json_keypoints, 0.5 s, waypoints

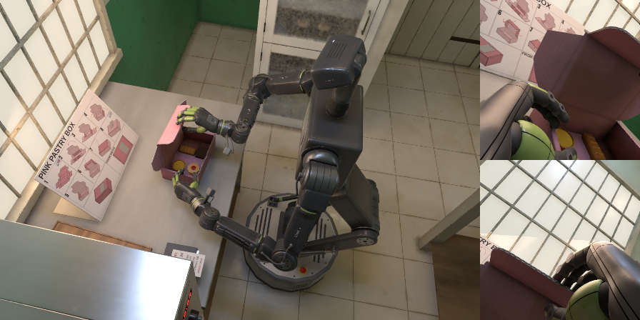R 545 4 1019, 90 4 -44, 44 -1 90, 25, tips 15 27 124, 21 67 125, 4 68 125, -12 67 122, -27 68 109. L 499 123 878, 16 -94 -31, -98 -10 -20, 31, tips 14 -23 124, 24 -68 125, 7 -70 125, -10 -40 66, -22 -39 59. Base. Camera 205 826 2075, 8 -56 -83, -98 -20 4
{"right": {"points": [437.0, -0.9, 1071.7, 535.0, 4.0, 999.2, 554.6, 3.6, 1039.5], "thumb": [15.3, 27.3, 124.1], "index": [21.3, 66.7, 125.1], "middle": [4.0, 67.5, 125.1], "ring": [-12.3, 66.7, 121.5], "little": [-27.4, 68.3, 109.2]}, "left": {"points": [479.9, 235.9, 914.2, 474.5, 120.7, 872.6, 524.1, 126.0, 882.5], "thumb": [14.5, -23.3, 124.3], "index": [23.6, -68.4, 125.2], "middle": [7.1, -69.9, 125.1], "ring": [-9.7, -40.0, 66.2], "little": [-21.5, -38.9, 59.4]}, "base": [0.0, 0.0, 0.000]}

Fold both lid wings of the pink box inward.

{"right": {"points": [399.7, -32.6, 1092.3, 484.2, -17.1, 1004.1, 514.8, -20.4, 1050.2], "thumb": [15.2, 21.0, 124.1], "index": [21.3, 71.7, 125.1], "middle": [3.9, 72.3, 125.2], "ring": [-12.3, 72.9, 121.6], "little": [-27.4, 74.3, 109.2]}, "left": {"points": [481.7, 279.8, 928.8, 472.1, 164.1, 886.4, 530.3, 170.4, 898.1], "thumb": [14.7, -19.4, 124.2], "index": [23.6, -73.9, 125.3], "middle": [6.8, -74.7, 125.2], "ring": [-9.6, -40.0, 66.6], "little": [-21.3, -38.6, 60.1]}}
